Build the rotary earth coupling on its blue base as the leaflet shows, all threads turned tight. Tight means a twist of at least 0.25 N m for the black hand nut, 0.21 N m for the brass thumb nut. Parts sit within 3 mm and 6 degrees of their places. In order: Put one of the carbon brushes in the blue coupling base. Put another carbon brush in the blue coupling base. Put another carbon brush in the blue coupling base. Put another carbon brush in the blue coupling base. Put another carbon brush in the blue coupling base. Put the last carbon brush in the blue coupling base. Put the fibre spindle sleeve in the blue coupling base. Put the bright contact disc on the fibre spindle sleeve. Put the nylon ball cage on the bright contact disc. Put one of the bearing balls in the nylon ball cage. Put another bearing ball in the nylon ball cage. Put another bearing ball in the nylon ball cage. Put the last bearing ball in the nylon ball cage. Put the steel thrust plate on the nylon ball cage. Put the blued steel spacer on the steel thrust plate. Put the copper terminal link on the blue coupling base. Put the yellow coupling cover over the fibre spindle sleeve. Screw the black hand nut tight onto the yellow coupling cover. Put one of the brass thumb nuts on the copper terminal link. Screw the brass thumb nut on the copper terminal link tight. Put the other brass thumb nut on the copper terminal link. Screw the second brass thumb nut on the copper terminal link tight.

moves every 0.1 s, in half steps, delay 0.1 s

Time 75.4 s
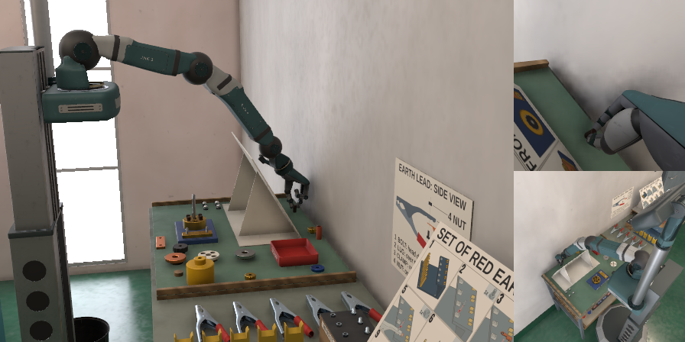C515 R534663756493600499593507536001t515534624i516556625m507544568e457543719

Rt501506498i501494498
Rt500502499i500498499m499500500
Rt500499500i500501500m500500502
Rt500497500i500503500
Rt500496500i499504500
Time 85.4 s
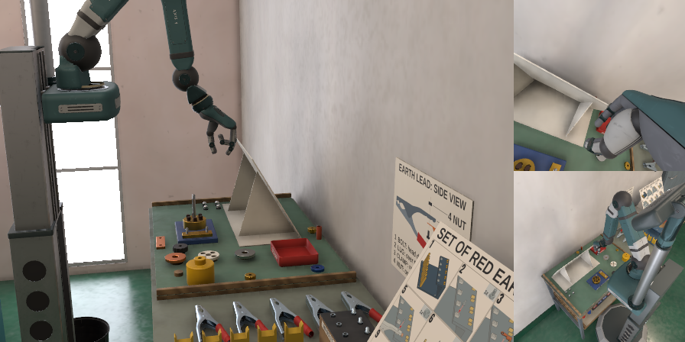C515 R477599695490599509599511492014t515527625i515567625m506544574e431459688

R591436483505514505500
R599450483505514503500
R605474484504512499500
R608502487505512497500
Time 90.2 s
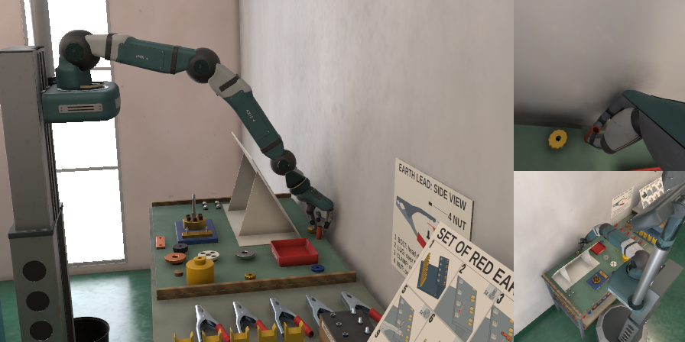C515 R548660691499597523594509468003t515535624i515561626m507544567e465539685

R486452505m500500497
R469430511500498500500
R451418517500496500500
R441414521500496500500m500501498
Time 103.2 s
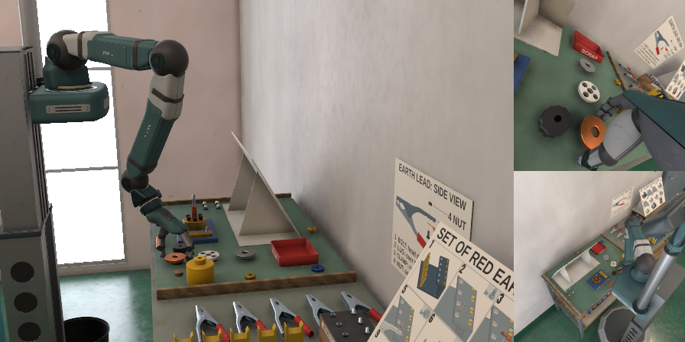C515 R444665650500600500588500452069t515505625i523589625m506589626e447531644

Rt500504500i500495500m500495500
hold
Rm500495500
Rt500504500i500495500m500495500
Rm500495500
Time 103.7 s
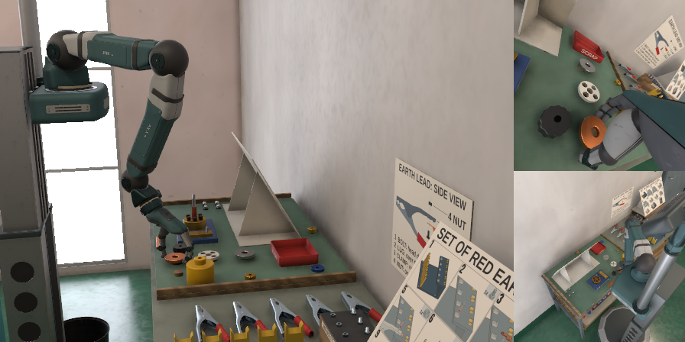C515 R444665650500600500588500452061t515509625i523584625m506585626e447531644

Rt500504500i500495500m500495500
Rt500504500i500495500m500495500
Rt500499500i501500500m500499500
Rt500506500i500498500m500497499
Rt501512499i500496500m500495499
Rt501517498i499493499m500493498
Rm500493498
Rt501517498i499491499m500490498
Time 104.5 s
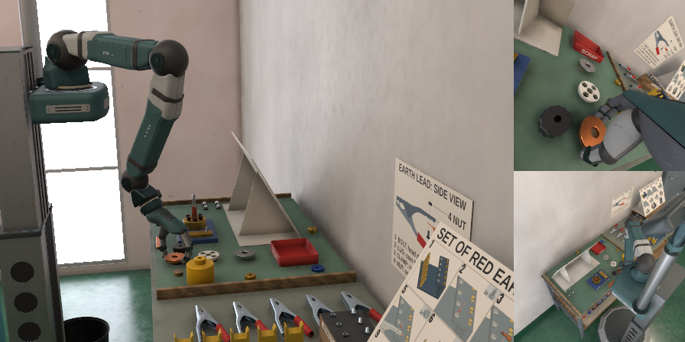C515 R444665650500600500588500452052t515513625i524579626m506579625e447531644

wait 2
R501476504
R501454515500496500500
R503442540500486500500
R507440565500478500500
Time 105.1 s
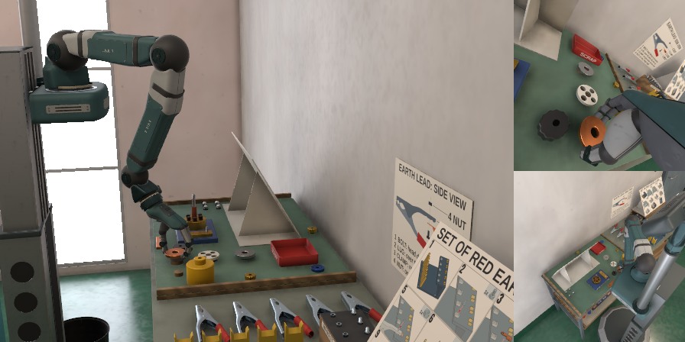C515 R444661651500600500588500453051t515513625i524579625m506579625e448527645

R510444585500470500500
R510452593500466500500
R511456597500464500500
R511456597502464500500
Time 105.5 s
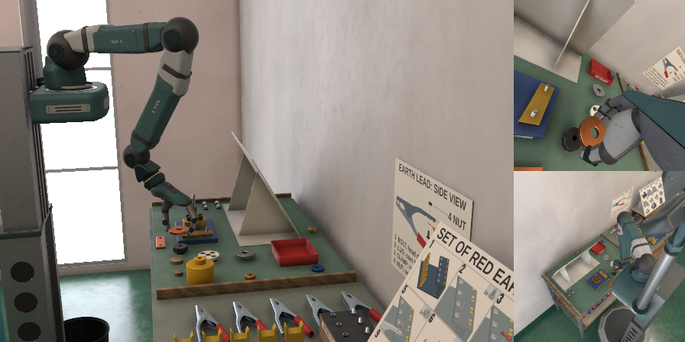C515 R446649666500600499596500472051t515513625i524579625m506579625e454517660

R511456599502464500500
R511456599502464499500
R511456599502464499500
R511458599502464500500
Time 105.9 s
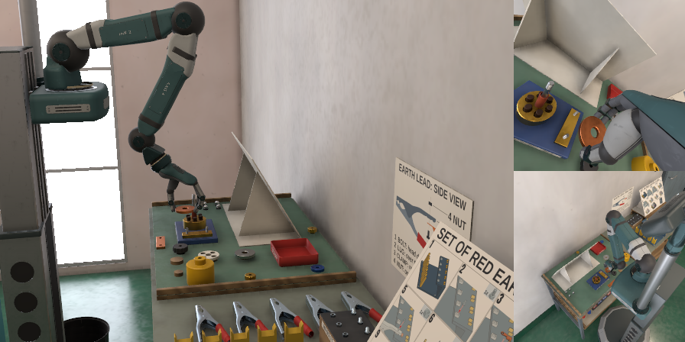C515 R449640686500600499600500498051t515513625i524579625m506579625e455506682

R511462599502466500500
R508472593502470500500
R505494571502478500500
R505514547500486500500
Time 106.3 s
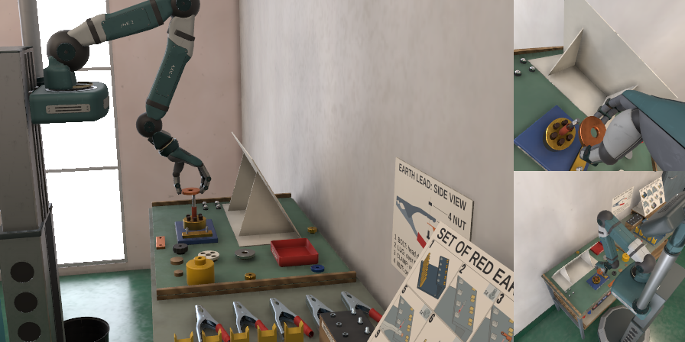C515 R451633705500600500598500521051t515513625i524579625m506579625e450496701

R503514523
hold
hold
R498500501
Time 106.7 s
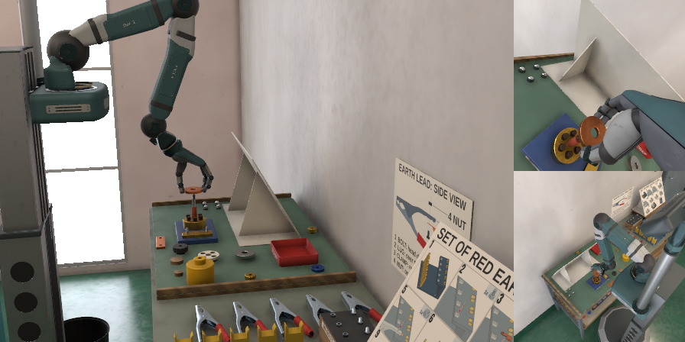C515 R452635711500600500596500528051t515513625i524579625m506579625e449497707

R500502500500500500500
R500510500
R500522502
R500534502
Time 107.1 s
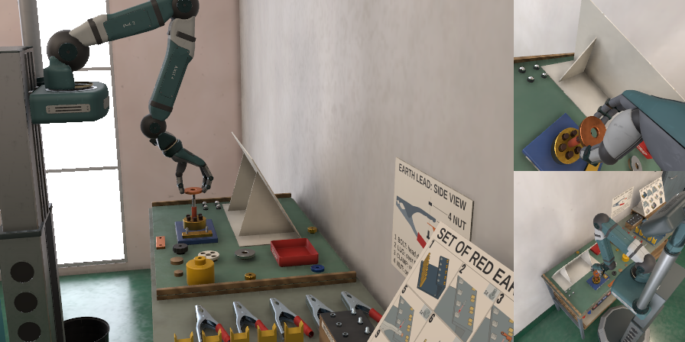C515 R452636711500600500596500528051t515513625i524579625m506579625e450498707

R501542502
R500540500
R500532500
R500522500
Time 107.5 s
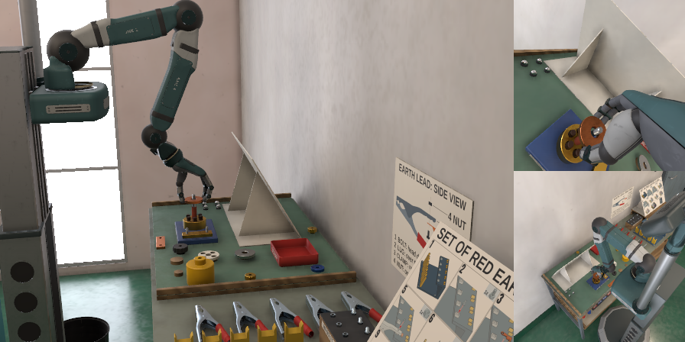C515 R452644712500600500596500528051t515513625i524579625m506579625e452507708

R498514500
R500510500
R500508500
hold
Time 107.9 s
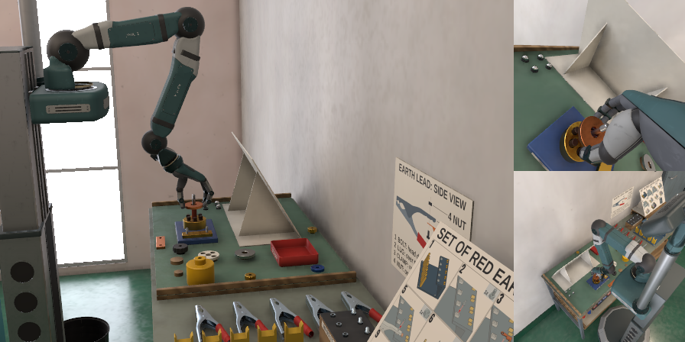C515 R452647712500600500596500528051t515513625i524579625m506579625e453511708

R500500500
hold
hold
R500512500
R500524500
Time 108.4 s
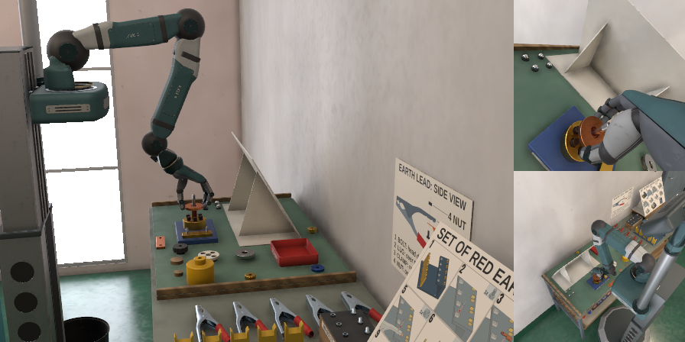C515 R452648712500600500596500528051t515513625i524579625m506579625e453512708

R500528500
R498524500t500513499i499494500m500494499
R498514500t500504500i500498500m500498500
Rt500499500i500501500m500501500
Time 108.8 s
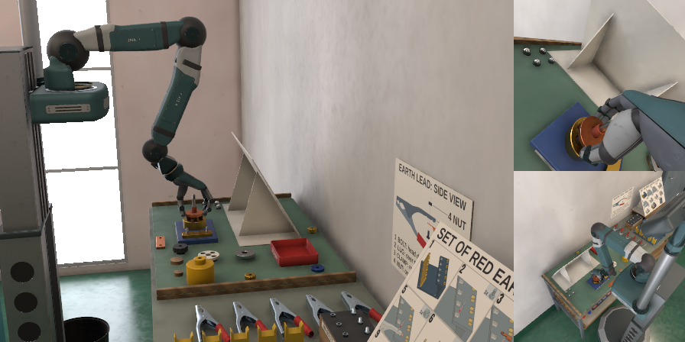C515 R452654712500600500596500528052t515512625i524579626m506579626e454518708

R500500500t500497500i500503500m500503500
Rt500495500i500505500m500505500
Rt500494500i500507500m500508500
Rt500497500i500505500m500505500
hold
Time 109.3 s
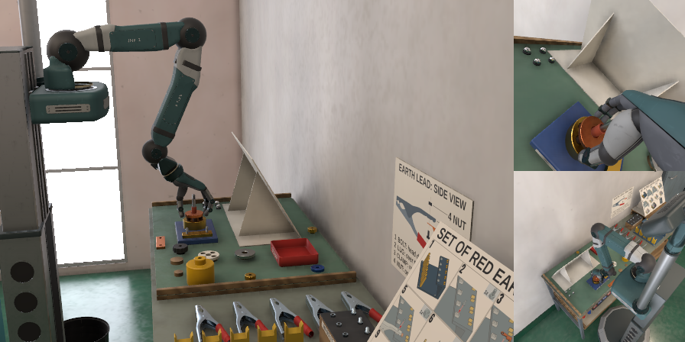C515 R452654712500600500596500528062t515507625i524585626m506584626e454518708

hold
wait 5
R500466500
R500430498
R501406496
